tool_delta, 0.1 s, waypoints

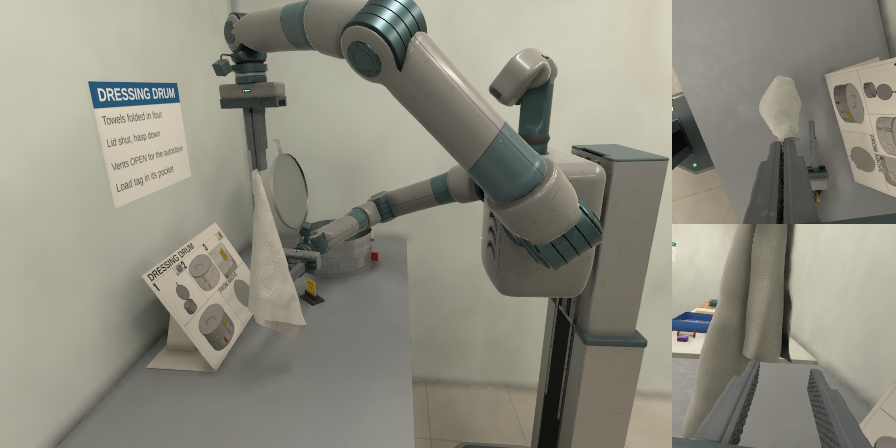R -185 457 959, -39 3 -92, -92 0 39, 50. L -171 145 893, 0 100 0, -95 0 31, 2. Base. Camera 667, -1 31 95, 100 4 0

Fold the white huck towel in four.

R500500499 L499499500500500501498 B500500500
